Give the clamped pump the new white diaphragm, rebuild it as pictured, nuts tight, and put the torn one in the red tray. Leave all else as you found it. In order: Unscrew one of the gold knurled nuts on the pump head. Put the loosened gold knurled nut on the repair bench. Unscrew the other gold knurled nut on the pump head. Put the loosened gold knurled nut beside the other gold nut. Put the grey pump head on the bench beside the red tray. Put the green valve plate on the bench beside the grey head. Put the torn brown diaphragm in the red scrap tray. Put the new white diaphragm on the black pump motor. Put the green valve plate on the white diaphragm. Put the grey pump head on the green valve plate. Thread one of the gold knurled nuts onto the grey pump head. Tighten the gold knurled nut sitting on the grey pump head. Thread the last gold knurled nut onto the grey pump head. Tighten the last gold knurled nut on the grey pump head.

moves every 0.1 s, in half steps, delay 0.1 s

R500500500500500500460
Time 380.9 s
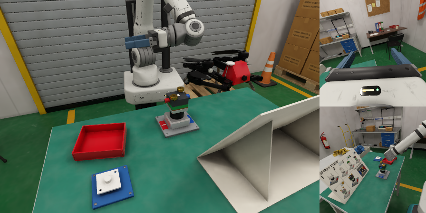C534 R470540409402507483484511598110e488482483

R507504498498502493460
R515510495496506483460
R524514492496510475461
R529518489494514468500
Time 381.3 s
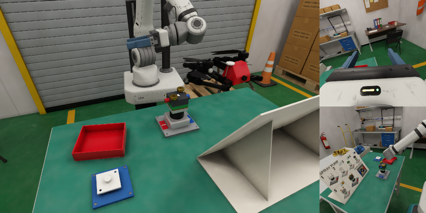C534 R473542408402517487489515598081e488483482

R533520487491514465500
R536520487491514465500
R535520489493514463500
R535520489493514463500
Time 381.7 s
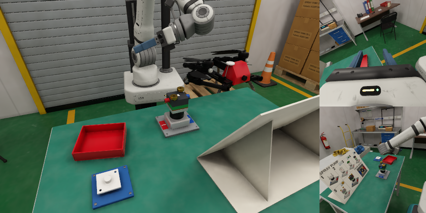C534 R480546406409541495504521598060e489483480

R536520487491514465500
R538518486491514465500
R538518486493514463500
R538518489493514463500
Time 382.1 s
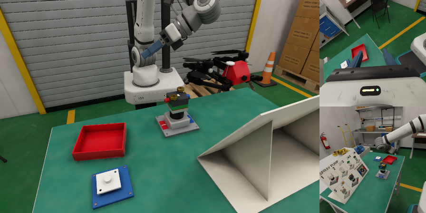C534 R487550403420561501518523595060e490484479

R539518487493514463500
R539518487493514463500
R539518487493514463500
R540516486491514465500
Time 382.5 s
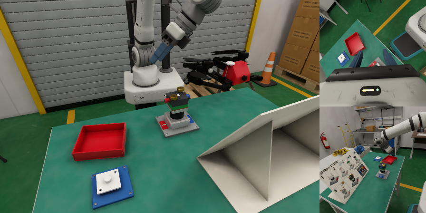C534 R497554400442582505536520591060e489484477

R540516486491514465500
R540516486493514463500
R539514484493514463500
R542514484493514463500
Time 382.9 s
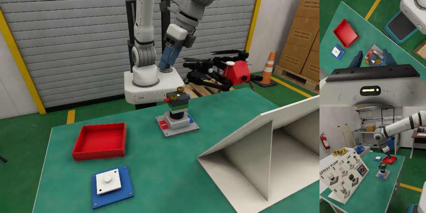C534 R506558397466594505550514585060e488484477

R542514484493514463500
R542514484491514465500
R538512486492512468500
R533510487495510470500
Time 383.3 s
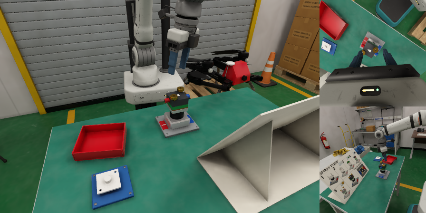C534 R513560394488599502560506580060e486484477

R522506491495508479500
hold
hold
hold
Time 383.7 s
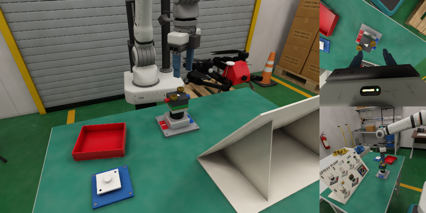C534 R517562392500600500564500577060e485483477

hold
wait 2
R500500500501542499500
R499502501501584499500
R499504501500602500500
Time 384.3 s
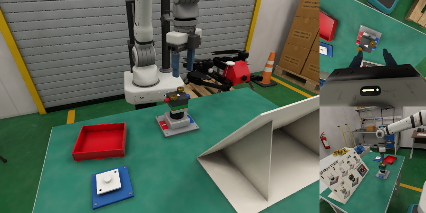C534 R517562392500600500584500555060e485483477

R500504503500604500500
R501502501500604500500
R500502500500604500500
R500504500499604499500
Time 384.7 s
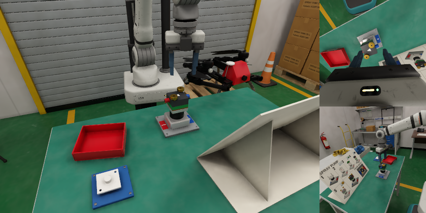C534 R517562393500600500600500491060e485483477

R499504501499604499500
R499502501500604497500
R500502500501604499500
R500502500500604500500
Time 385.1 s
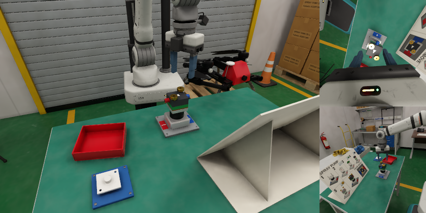C534 R517563393500600500558500419060e485483477

R500504500500604500500
R499504501499604499500
R499504501499604499500
R500502500500604500500
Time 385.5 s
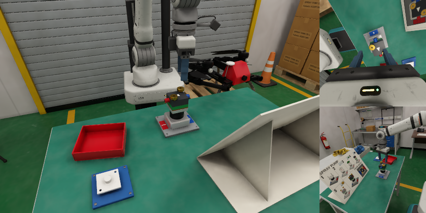C534 R517564393500600500485500401060e485483478

R500502500501604499500
R500504500501602499500
R499502501500596500500
R499502501500562500500
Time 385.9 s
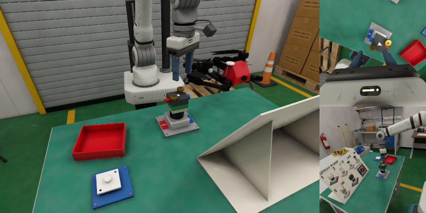C534 R517565393500600500422500437060e485483477

hold
hold
hold
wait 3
R500510500500500500474
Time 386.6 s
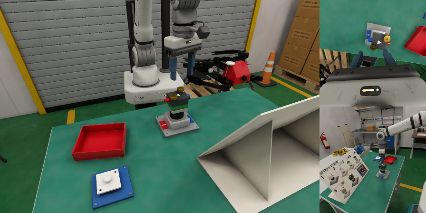C534 R517565393500600500416500445060e485483477

R499522501
R497536503500502500500
R497542503
R497540503
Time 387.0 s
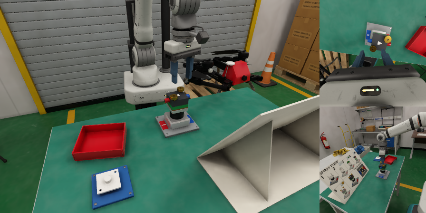C534 R516570393500600500416500446041e486484476

R499532501499500501500
R500524500
R500520500
R500512500
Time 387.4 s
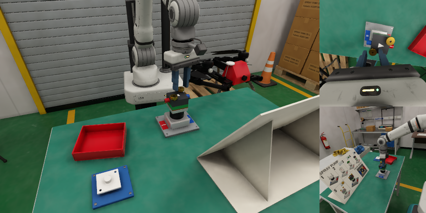C534 R516576393500600500416500446034e486484475

hold
hold
R500500500500500500480
hold
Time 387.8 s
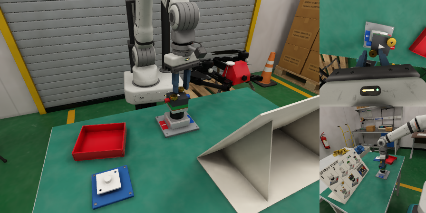C534 R516578393500600500416500446031e486484474

hold
hold
hold
hold
R501498501500454500500
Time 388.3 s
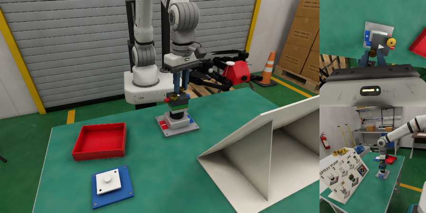C534 R516578393500600500416500446023e486484474

R501498501500408500500
R501498501500388500500
R501498501500386500500
R501498501501386501500
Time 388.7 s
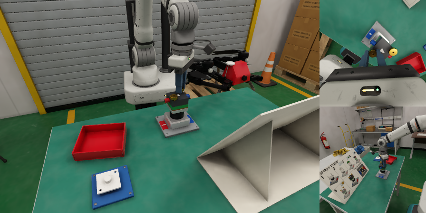C534 R516578393500600500464500407022e486484474

R501498501501386501500
R501498501500386500500
R501498501500386500500
R501498501500386500500
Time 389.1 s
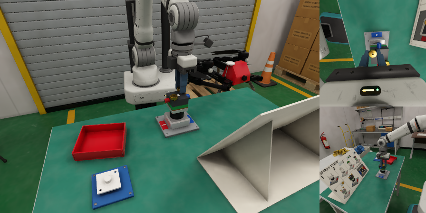C534 R516578393500600500554500416022e486484474

R501498501500386500500
R501498501500386500500
R501498501500386500500
R501498501499386501500
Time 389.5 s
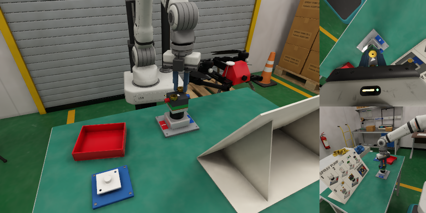C534 R516578393500600500596500473022e486484474

R501498501499386501500
R501498501500386503500
R501498501501386501500
R501498501501386501500
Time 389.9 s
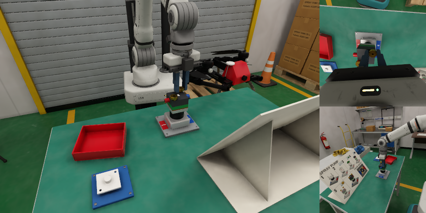C534 R516578393500600500578500562022e486484474

R501498501499386501490
R501498501499386501500
R501498501499386501500
R501498501499386501500
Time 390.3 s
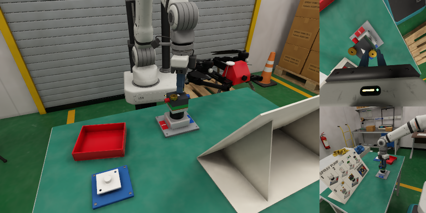C534 R516578393500600500517500599022e486484474

R501498501499386501500
R501498501499386501500
R501498501499386501500
R501498501500386500500
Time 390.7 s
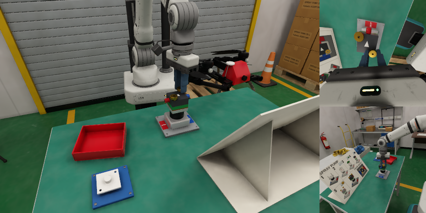C534 R516578393500600500430500571022e486484474

R501498501500386500500
R501498501500386500500
R501498501499396501510
R501498501499442501509
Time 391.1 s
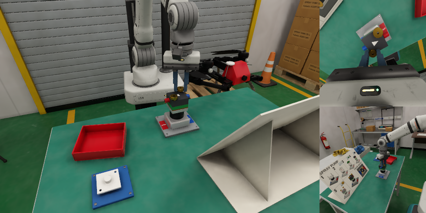C534 R516578393500600500400500498022e486484474

R501498501500496500500
R501498501500552500500
R500500500500590500500
R500500500501608499500
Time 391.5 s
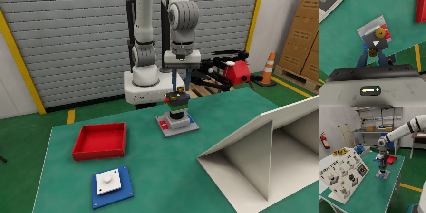C534 R516578394500600500403500525031e486484475

R500500500501610499500
R499500501500612500500
R499500501500612500500
R500500500500610500500
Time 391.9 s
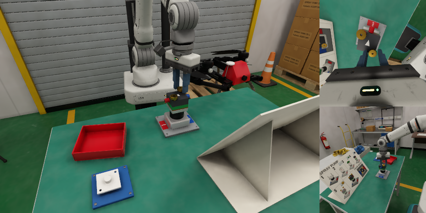C534 R516578394500600500453500588031e486484475

R500500500500610500500
R500500500500610500500
R500498500500612497500
R500498500500612497500
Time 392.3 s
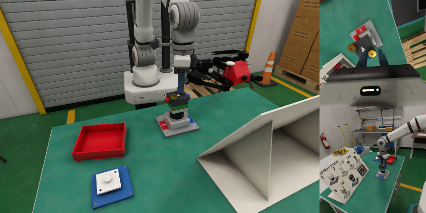C534 R516578394500600500531500595031e486484475

R500500500500610500500
R500500500500610500500
R500500500501610499500
R500500500501612499500
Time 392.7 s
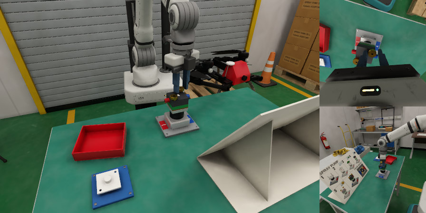C534 R516578394500600500586500551031e486484475

R500500500500612500500
R500500500500610500500
R499498501499610499500
R500500500499610499500
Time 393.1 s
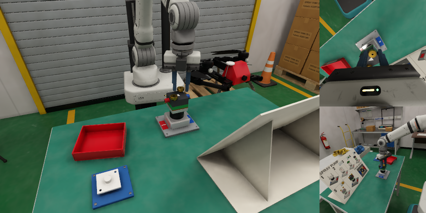C534 R516578394500600500593500463031e486484475

R500500500501610499500
R500500500501612499500
R500500500500612500500
R501500501500610500500
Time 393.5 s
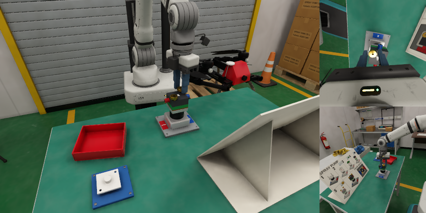C534 R516578394500600500537500407031e486484474

R500500500499610499500
R499498499499610499500
R500498500500610500500
R500500500501612499500
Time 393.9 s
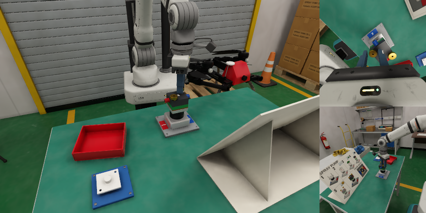C534 R516578394500600500458500409031e486484474

R500500500500606500487
R499500501500574500500
R501500501500538500500
R500500500
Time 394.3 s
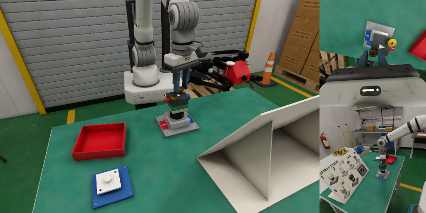C534 R516578394500600500417500444025e486484474

hold
R501500501500500500500
R501500501500500500492
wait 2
R501500501500452500500
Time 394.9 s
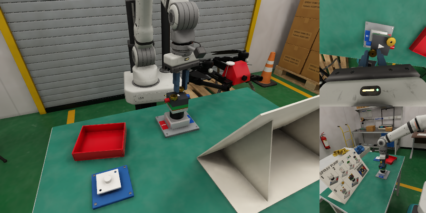C534 R516578394500600500415500447024e486484474

R501500501500406500500
R501500501500386500500
R501500501500386500500
R501500501500384500500
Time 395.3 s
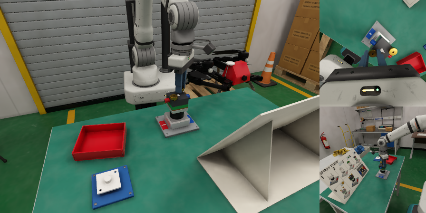C534 R516578393500600500473500404024e486484474

R501500501499384501500
R501500501499384501500
R501500501500384500500
R503500503500384500500
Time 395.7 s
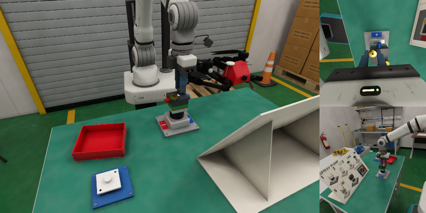C534 R516578393500600500544500410024e486484474

R503500503500384500500
R503500503500384500500
R503500503501384501500
R501500501501384501500
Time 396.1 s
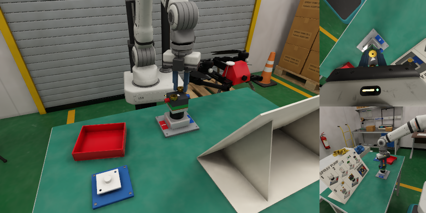C534 R516578393500600500599500483024e486484474

R500498503500384500500
R500498503500384500500
R500498503499386501500
R500498503499386501500
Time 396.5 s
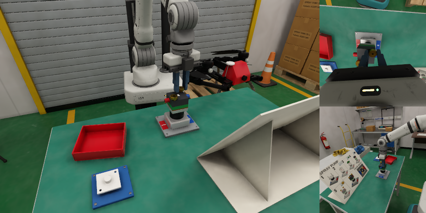C534 R516578393501600500578500562024e486484475

R500498503500384503500
R500498503500384503500
R500498503500386503500
R500498503499386501500
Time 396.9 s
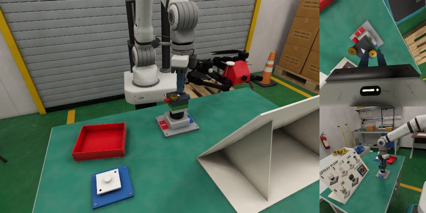C534 R516578393500600500507500600024e486484474

R500498503499384501500
R501498501500384500500
R501498501500386500500
R501498501500386500500
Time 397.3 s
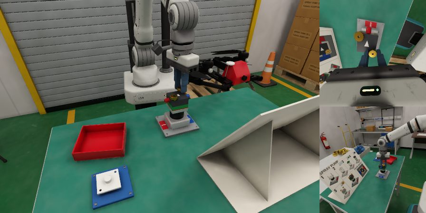C534 R516578394500600500430500572024e486484474

R501498501499386501500
R501498501499386501500
R501498501500394500510
R501498501501438501507
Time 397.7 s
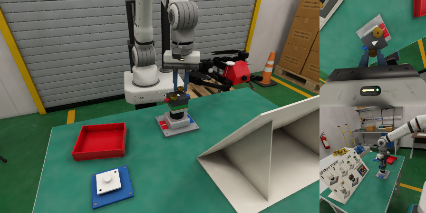C534 R516578394500600500400500499026e486484475

R500498500500494500500
R500500500500552500500
R500500500500590500500
R500500500500608500500
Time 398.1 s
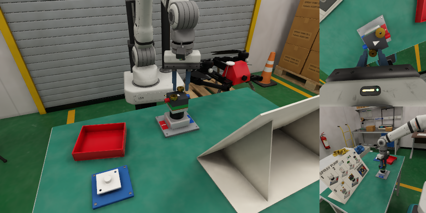C534 R516578394500600500401500516031e486484475

R500500500501610499500
R499500501500610497500
R500500500500612500500
R500500500500612500500
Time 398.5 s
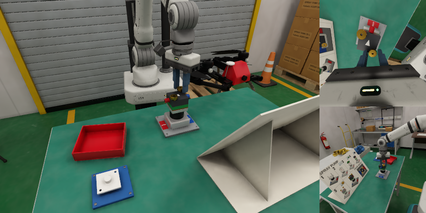C534 R516578394500600500443500582031e486484475

R500500500500610500500
R500500500500610500500
R500498500500612500500
R500500500501612499500
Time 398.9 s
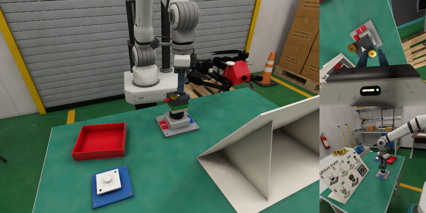C534 R516578394500600500531500595031e486484474

R500500500500610497500
R500500500499610499500
R500500500500610500500
R500500500500610500500
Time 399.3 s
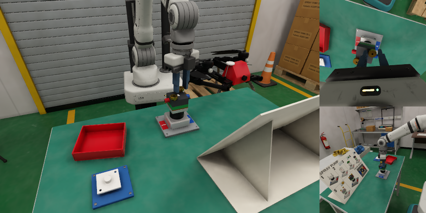C534 R516578394500600500586500552031e486484475

R500500500501612499500
R499498501501612499500
R500498500500610500500
R500500500500610500500
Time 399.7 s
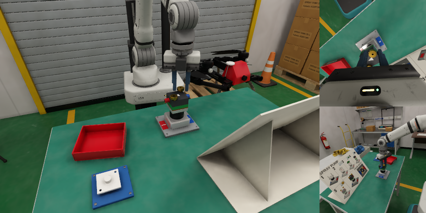C534 R516578394500600500593500463031e486484474

R500500500499610499500
R500500500499612499500
R500500500500612500500
R500500500501610499500
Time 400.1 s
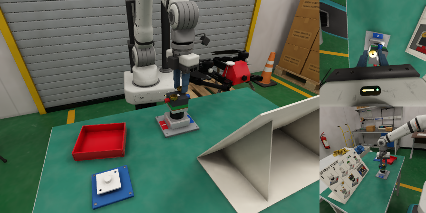C534 R516578394500600500546500411031e486484475

R500500500500610497500
R499498501499610499500
R500500500500610500500
R500500500500612500500
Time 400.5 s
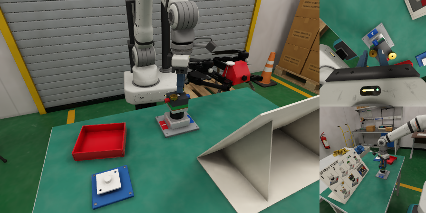C534 R516578394500600500458500409031e486484474

R500500500500606500487
R501498501500574500500
R500500500500538500500
R500500500
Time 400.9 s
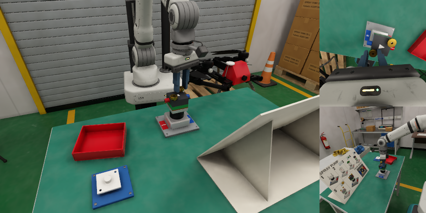C534 R516578393500600500417500444025e486484474

hold
R501500501500500500500
R501500501500500500492
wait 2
R501500501500452500500
R501500501500406500500
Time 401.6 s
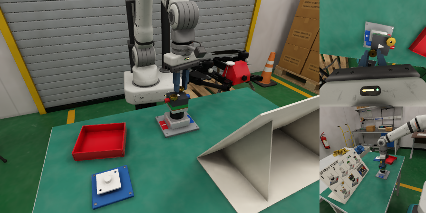C534 R516578393500600500417500444024e486484474

R501500501500388500500
R501500501500386500500
R501500501500384500500
R501500501499384501500
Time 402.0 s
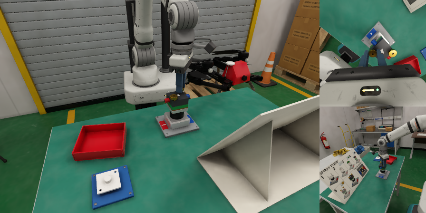C534 R516578393500600500483500401024e486484474

R501500501499384501500
R501500501500384500500
R501500501500384500500
R501500501500384500500
